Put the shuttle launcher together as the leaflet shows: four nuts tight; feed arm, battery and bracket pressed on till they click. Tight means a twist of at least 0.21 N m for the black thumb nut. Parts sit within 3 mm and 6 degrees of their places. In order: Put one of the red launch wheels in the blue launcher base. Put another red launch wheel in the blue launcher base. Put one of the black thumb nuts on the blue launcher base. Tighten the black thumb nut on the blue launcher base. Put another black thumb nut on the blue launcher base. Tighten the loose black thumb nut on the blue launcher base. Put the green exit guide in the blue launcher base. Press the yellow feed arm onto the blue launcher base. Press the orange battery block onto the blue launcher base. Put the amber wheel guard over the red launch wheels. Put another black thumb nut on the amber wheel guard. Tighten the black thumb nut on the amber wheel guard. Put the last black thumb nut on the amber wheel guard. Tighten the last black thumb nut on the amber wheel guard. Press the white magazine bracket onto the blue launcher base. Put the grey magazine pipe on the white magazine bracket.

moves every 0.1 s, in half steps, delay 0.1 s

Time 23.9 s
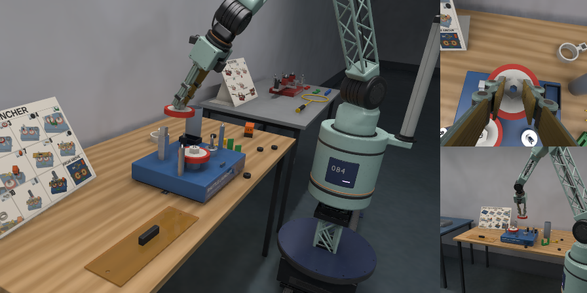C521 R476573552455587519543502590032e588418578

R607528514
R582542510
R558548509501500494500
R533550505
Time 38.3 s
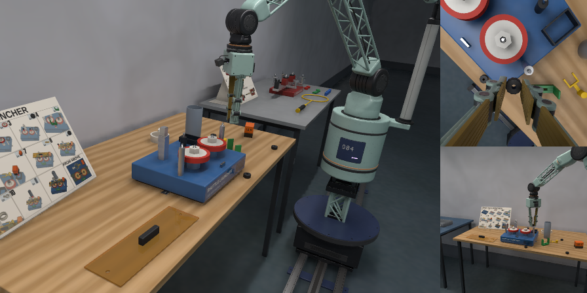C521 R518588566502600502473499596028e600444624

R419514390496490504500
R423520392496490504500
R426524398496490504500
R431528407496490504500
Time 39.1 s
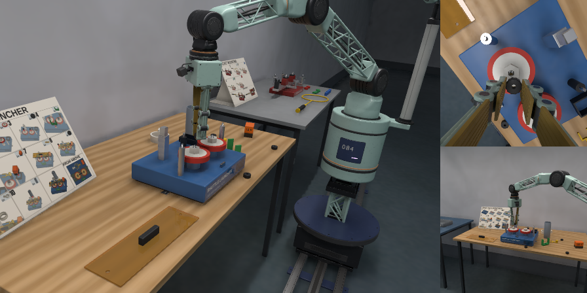C521 R490593528502600502459499591028e579488599

hold
hold
hold
R500500500
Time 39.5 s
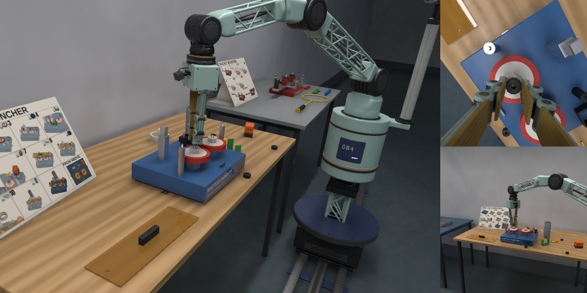C521 R488595525500600501459500591028e578491598

hold
hold
hold
R499502497
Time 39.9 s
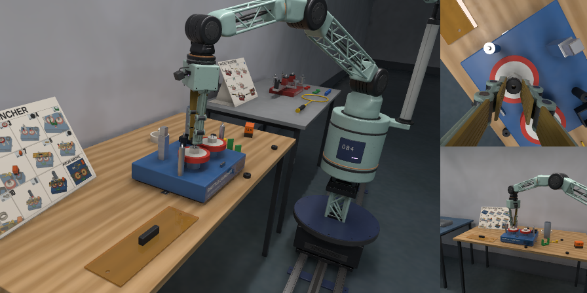C521 R488595525500600500459500591028e578490598

hold
hold
hold
hold
R500502504
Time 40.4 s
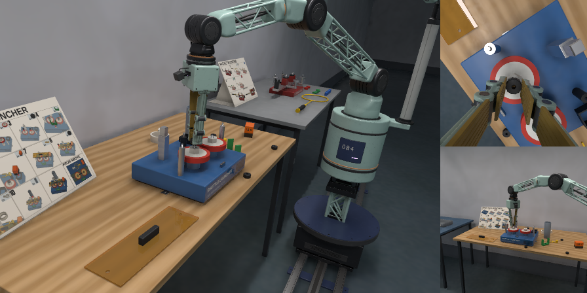C521 R488596525500600500459500591028e578491598

R502504505498500499500
R502508505
R501510503
R500512500
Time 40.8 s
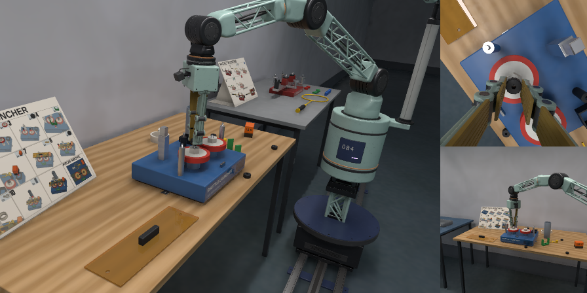C521 R488596526500600500459500591028e578490599

R500512500
R500512500
R500512500
R500500500
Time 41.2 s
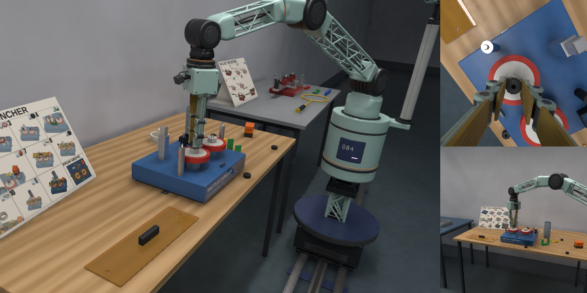C521 R488599526501600500459500591028e578491599

hold
hold
hold
hold
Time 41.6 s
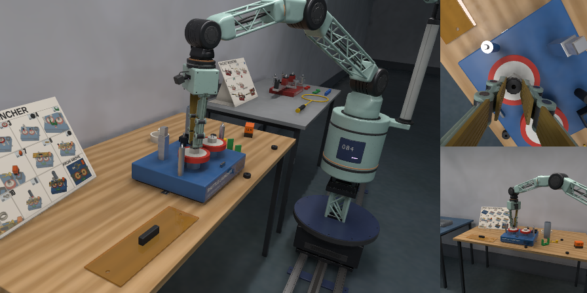C521 R488599526501600500459501591028e578490599

hold
R498500499500534500500
R498500499500568500500
R498500499500584500500
R498500499500584500500
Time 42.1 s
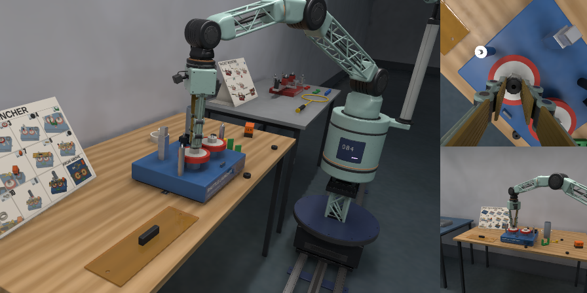C521 R488599526501600500482501598028e578491599

R499500502500584500500
R499500502500584500500
R499500502501584498500
R499500502501584498500
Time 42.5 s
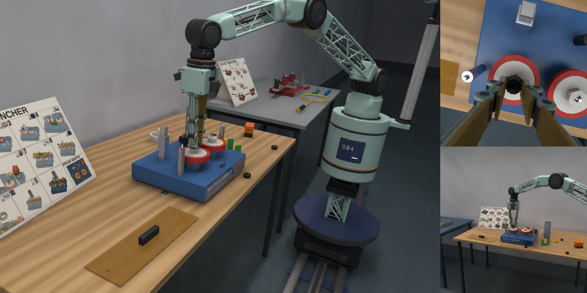C521 R488599525500600499534501594028e578490599

R499500502501586498500
R499500502503586499500
R500500504503584499500
R500500504501584498500
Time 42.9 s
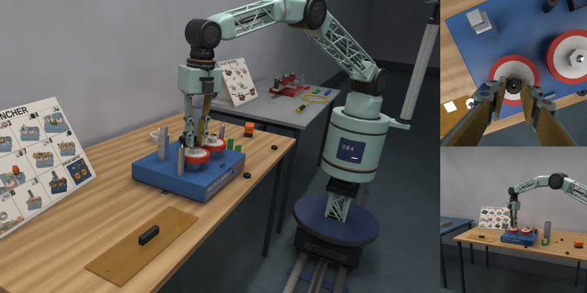C521 R488599525500600499587500550028e578490599

R500500504501584498500
R500500504501586498500
R502500505502586496500
R503500504502584496500
